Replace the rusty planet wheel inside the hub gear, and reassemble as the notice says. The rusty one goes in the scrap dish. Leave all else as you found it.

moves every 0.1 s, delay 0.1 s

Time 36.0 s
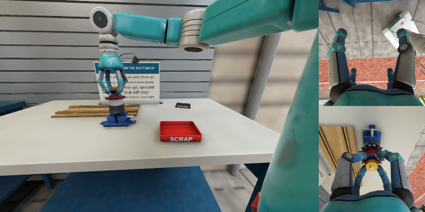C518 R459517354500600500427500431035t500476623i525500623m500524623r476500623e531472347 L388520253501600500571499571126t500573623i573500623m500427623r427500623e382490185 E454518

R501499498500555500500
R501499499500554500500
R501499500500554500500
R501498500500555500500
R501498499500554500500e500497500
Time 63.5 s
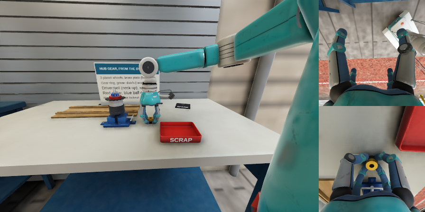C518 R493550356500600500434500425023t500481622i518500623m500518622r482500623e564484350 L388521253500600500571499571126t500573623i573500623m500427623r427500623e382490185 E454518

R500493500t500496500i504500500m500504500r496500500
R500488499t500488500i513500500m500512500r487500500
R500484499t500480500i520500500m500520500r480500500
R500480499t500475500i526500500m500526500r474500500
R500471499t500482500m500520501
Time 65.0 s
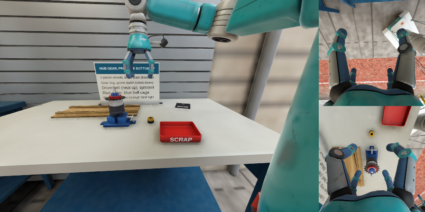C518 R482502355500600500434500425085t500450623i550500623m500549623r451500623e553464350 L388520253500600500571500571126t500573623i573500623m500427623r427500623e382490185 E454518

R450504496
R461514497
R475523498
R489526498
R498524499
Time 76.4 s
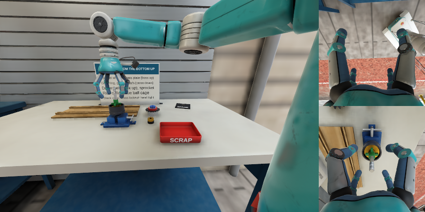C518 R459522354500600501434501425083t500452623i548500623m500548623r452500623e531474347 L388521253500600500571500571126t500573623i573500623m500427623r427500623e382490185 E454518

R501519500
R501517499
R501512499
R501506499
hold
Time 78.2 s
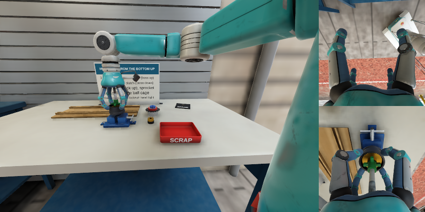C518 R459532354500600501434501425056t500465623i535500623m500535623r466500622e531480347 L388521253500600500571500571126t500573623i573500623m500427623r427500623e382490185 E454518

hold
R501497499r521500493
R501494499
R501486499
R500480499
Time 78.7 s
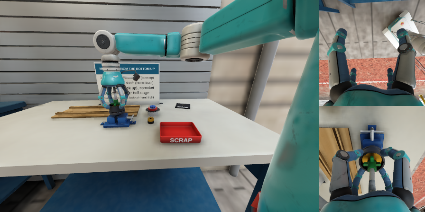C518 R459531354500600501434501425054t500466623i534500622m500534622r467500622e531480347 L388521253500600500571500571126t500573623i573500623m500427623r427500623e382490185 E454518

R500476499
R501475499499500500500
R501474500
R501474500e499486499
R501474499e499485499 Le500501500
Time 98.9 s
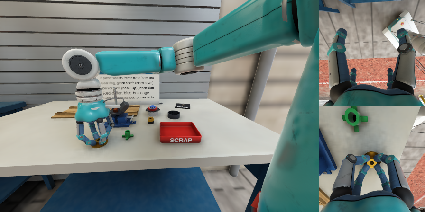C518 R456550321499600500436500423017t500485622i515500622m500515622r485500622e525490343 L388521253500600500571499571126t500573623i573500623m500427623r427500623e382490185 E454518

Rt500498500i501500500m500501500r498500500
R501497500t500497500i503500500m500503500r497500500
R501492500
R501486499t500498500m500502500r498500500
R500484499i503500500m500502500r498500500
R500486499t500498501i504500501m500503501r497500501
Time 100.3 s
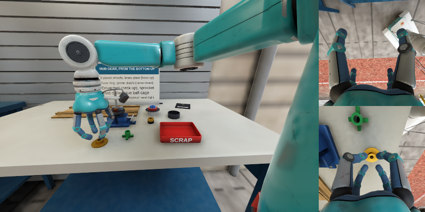C518 R456544321500600500436500423033t500476624i524500624m500523623r476500624e525487343 L388521253500600500571499571126t500573623i573500623m500427623r427500623e382490185 E454518

Rt500462498i556500488m500543497r444500488
Rt500471495i539500486r461500486
hold
Ri511500492r489500493
Ri509500493r491500493
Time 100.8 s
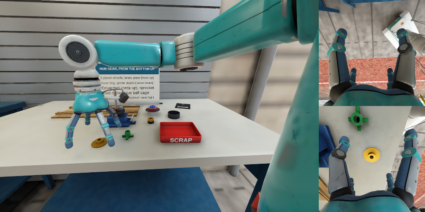C518 R456544321500600500436500423126t500429624i587500616m500570624r413500616e525487343 L388521253500600500571500571126t500573623i573500623m500427623r427500623e382490185 E454518

Rr493500494
R500494499501502500500t500509500m500491500
R501485499501507501500t500513500m500488500
R501474499502513503500t500512500i501500499m500488500
R501464499503518504500t500508500m500489500
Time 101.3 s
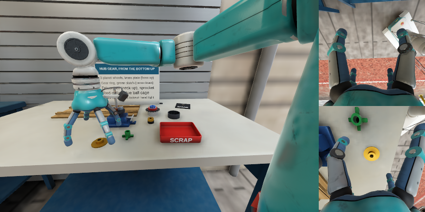C518 R456541321499600501432500426116t500435624i595500609m500564624r404500609e525486344 L388521253500600500571499571126t500573623i573500623m500427623r427500623e382490185 E454518

R501457499504521504500t500506500m500489500
R501453499505523504500t500505500m500488500
R501453500505524504500t500505500m500489500
R501454503505525503500t500507500m500488500
R502460511505524502500t500508500m500488500
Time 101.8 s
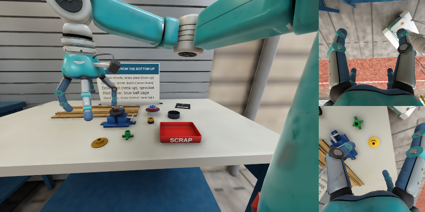C518 R456519321493599510409498458088t500446624i596500608m500548623r404500608e526475345 L388521253500600500571500571126t500573623i573500623m500427623r427500623e382490185 E454518

R504469521506523502500t500508500m500488500
R506480530506523502500t500508500m500488500e508477501
R507489538506524501500t500507500m500488500e512479502
R507497540506524501500t500511500m500488500e509490502
R507506537506522500500t500512500m500494500e505501502
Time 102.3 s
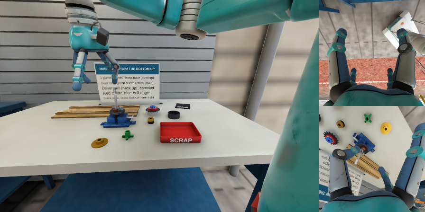C518 R458505335497597523400497501060t500458624i596500608m500531623r404500608e528463345 L388521253500600500571500571126t500573623i573500623m500427623r427500623e382490185 E454518

R505513529505519500500t500513500m500495500e501503501
R504519519504515500500t500510499m500498499e499509501
R502520510503509500500t500504499i499500501m500492498r501500501e499511501
R502520504t500504500i501500500m500499500r500500501
R501518500t500503499i500500501m500497499
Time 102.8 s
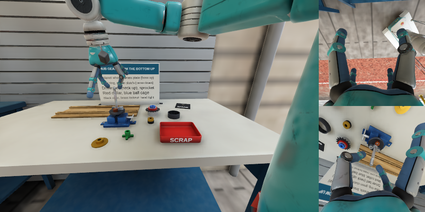C518 R460513349506595530405496532035t500474623i596500608m500523623r404500608e529465345 L388521253500600500571499571126t500573623i573500623m500427623r427500623e382490185 E454518

R501519498500500500500t500507498i497500503m500493497r503500503
R500519498t500502500i499500500m500502500r501500500
R500519499r499500499
R501516500m500505502
R501514500r497500497
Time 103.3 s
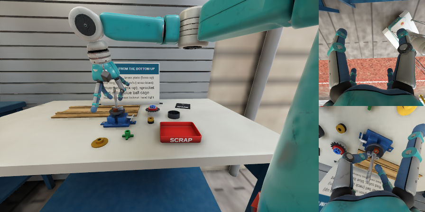C518 R460524349506595530405496532029t500478623i594500611m500520622r406500611e529471346 L388521253500600500571499571126t500573623i573500623m500427623r427500623e382490185 E454518

R501509499i502500498
R501504499i502500498
Ri502500498r497500497
Ri502500498
Ri502500498
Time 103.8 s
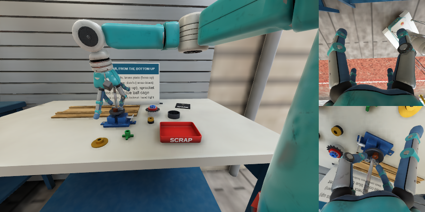C518 R460529349506595530405496532032t500477623i591500613m500522623r406500611e529474346 L388521253500600500571500571126t500573623i573500623m500427623r427500623e382490185 E454518

R501501499
R501507499
R501511499i504500497
R501512499
R500508499
R501504499i503500497
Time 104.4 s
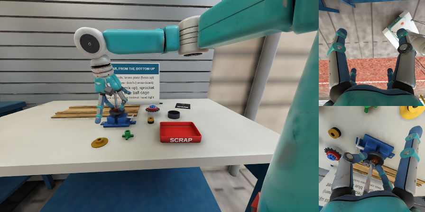C518 R461533349506595530405496532032t500477623i592500612m500522623r406500611e529476346 L388521253500600500571499571126t500573623i573500623m500427623r427500623e382490185 E454518

Ri503500497
Ri503500497
hold
R500498499t500505500m500495500r498500498
hold
R500498500t500505500i503500497m500495500
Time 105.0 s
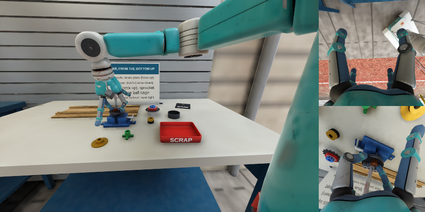C518 R461535349506595530405496532030t500478623i593500611m500522623r406500611e529477346 L388521253500600500571499571126t500573623i573500623m500427623r427500623e382490185 E454518

Rt500505500m500499500
Rt500505500
R501498499t500505500r497500497
Rt500505500
Rt500505500
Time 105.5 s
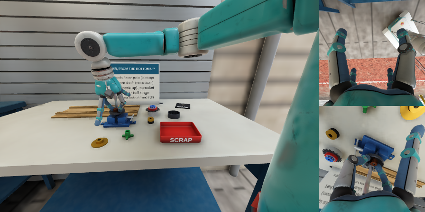C518 R461535349506595530405496532019t500486623i593500612m500519624r407500611e529477346 L388521253500600500571499571126t500573623i573500623m500427623r427500623e382490185 E454518

Rt500505500
Rt500505500
Rt500502498i503500497m500495498r497500497
Rt500505496i501500499m500490496r499500499
Rt500504496i499500500m500489495r501500501
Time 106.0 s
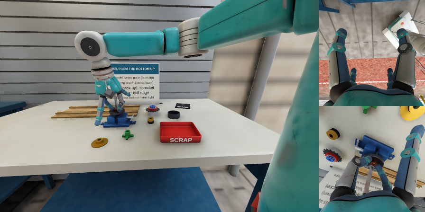C518 R461534349506595530405496532014t500492623i593500612m500520624r407500612e529477346 L388521253500600500571499571126t500573623i573500623m500427623r427500623e382490185 E454518

Rt500506497i498500502m500489495r502500502
R501498499t500506497i497500502m500488495r503500502
R501497499t500507497i498500502m500487495r504500503
R501495499i497500502m500487494r504500503
R501492499i495500503r505500503
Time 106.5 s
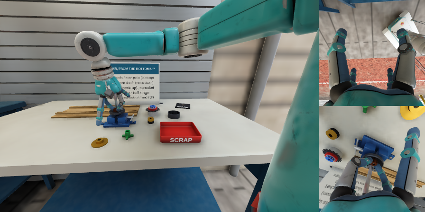C518 R461534349506595530405496532011t500493622i588500615m500517623r411500615e529477346 L388521253500600500571499571126t500573623i573500623m500427623r427500623e382490185 E454518

R501491499r504500502
R501490499t500507496i495500503
R501485499i495500503r504500502
R500478499r506500503
R500471499e500483499 Le500500500
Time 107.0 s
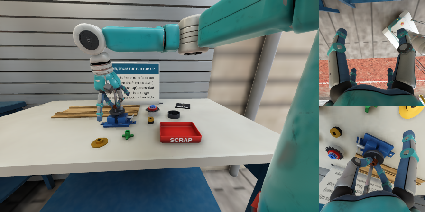C518 R461530349506595530405496532010t500493622i582500619m500517623r417500618e529474346 L388521253500600500571500571126t500573623i573500623m500427623r427500623e382490185 E454518

R501467499i498500501r505500503
R501464500
R501464500
R507465498
R517469495498499500500e517482503
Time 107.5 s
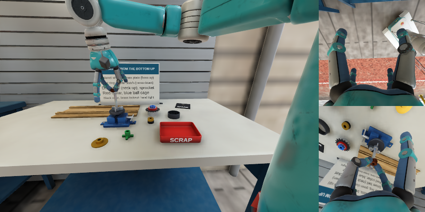C518 R461513349506595530405496532010t500493622i579500621m500517623r423500622e529465345 L388521253500600500571500571126t500573623i573500623m500427623r427500623e382490185 E454518

R531478491496499501500e531480506
R544488489495499501500e543485508
R550495487495500501500e548491507
R551498486494500501500
R551499486494499500500
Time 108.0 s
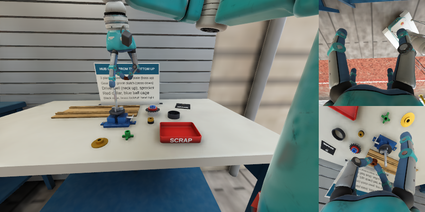C518 R478504344504597524405496531010t500493622i579500621m500517623r424500622e547457348 L388521253500600500571500571126t500573623i573500623m500427623r427500623e382490185 E454518

R552500487495499500500
R551504487495499501500
R550510487494499501500
R546519488494499500500
R539530490495500500500
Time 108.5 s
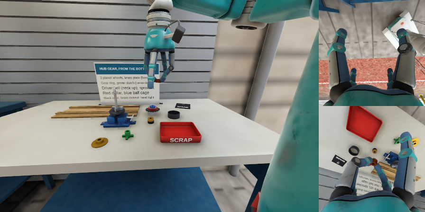C518 R505506337502599515404497529010t500493622i579500621m500517623r424500622e575456346 L388521253500600500571499571126t500573623i573500623m500427623r427500623e382490185 E454518

R529539493495500501500
R519545496495499501500
R510548498495499500500
R504546499495499500500
R501539500496499501500
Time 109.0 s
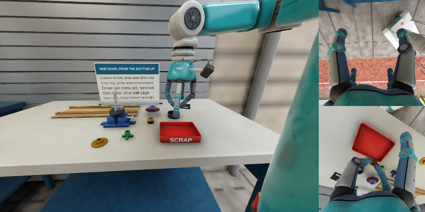C518 R519528333501600505404499528010t500493622i579500621m500517623r424500622e589461342 L388521253500600500571499571126t500573623i573500623m500427623r427500623e382490185 E454518

R501528500497500501500
R501516499
hold
hold
R500498500
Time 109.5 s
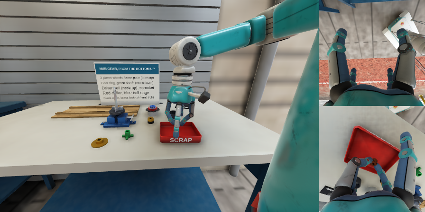C518 R519542333500600500404500528010t500493622i579500621m500517623r424500622e588467343 L388521253500600500571499571126t500573623i573500623m500427623r427500623e382490185 E454518

hold
R500500500
R500502499
R501504499
R501504499
R501504500
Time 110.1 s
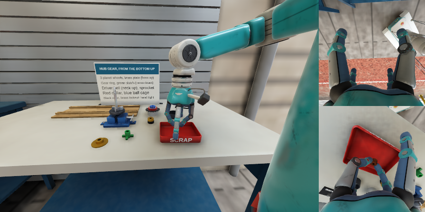C518 R519543333500600500404500528010t500493622i579500621m500517623r424500622e588468344 L388521253500600500571500571126t500573623i573500623m500427623r427500623e382490185 E454518

R501504500
R501504499
R500504499
R500504499
R500504500
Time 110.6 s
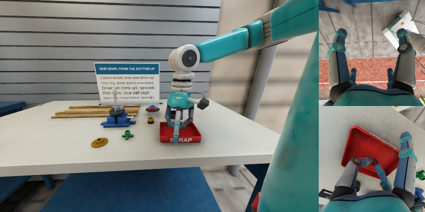C518 R519546333500600500404500528010t500493622i579500621m500517623r424500622e587469344 L388521253500600500571499571126t500573623i573500623m500427623r427500623e382490185 E454518

R500504500
R501504499
R501504499
R501504499
R501504500
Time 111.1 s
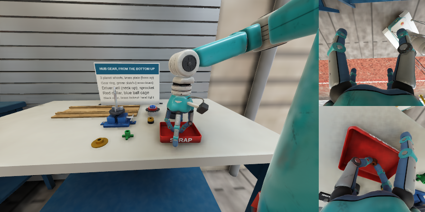C518 R519549333500600500404500528010t500493622i579500621m500517623r424500622e587471344 L388521253500600500571499571126t500573623i573500623m500427623r427500623e382490185 E454518

R500499500
hold
hold
hold
hold
hold
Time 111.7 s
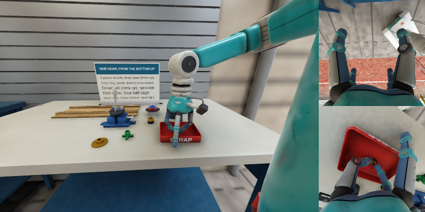C518 R519549333500600500404500528010t500493622i579500621m500517622r424500622e587471345 L388521253500600500571499571126t500573623i573500623m500427623r427500623e382490185 E454518

R501498500i499500500m500489495
Rt500503498m500494498
Rt500499500i501500500m500501500
R500498499t500498500i501500500m500502500
R501497499t500497500m500503500
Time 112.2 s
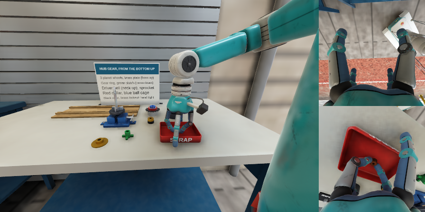C518 R519549333500600500404500528013t500491623i579500621m500518623r424500622e587471344 L388521253500600500571499571126t500573623i573500623m500427623r427500623e382490185 E454518

R501493499t500497500m500503500
R501489500t500491500i505500497m500505500r493500496
R500485500t500491500i511500493m500502500r489500494
R500482500500499500500i512500492m500499500r489500493
R502476506500498500500i511500492r490500493
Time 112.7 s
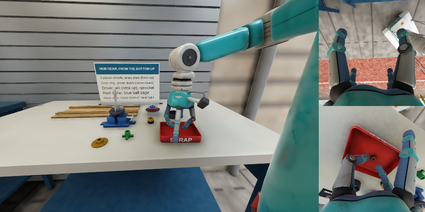C518 R519544333500600500404500528026t500482623i586500617m500522623r416500618e588469344 L388521253500600500571500571126t500573623i573500623m500427623r427500623e382490185 E454518

R505471514500497500500
R508473527500497500500i505500495r494500496
R511479539500496500500i503500497
R512487545500495500500i503500498
R513492547500495500500r495500496
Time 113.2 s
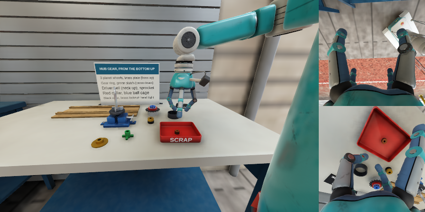C518 R523532347500600500402500522026t500480623i595500610m500520623r409500613e593462340 L388521253500600500571499571126t500573623i573500623m500427623r427500623e382490185 E454518

R513495549500496500500r495500496
R513497548500496500500
R514499548500495500500i501500499
R513499548501495500500
R513499549501495500500
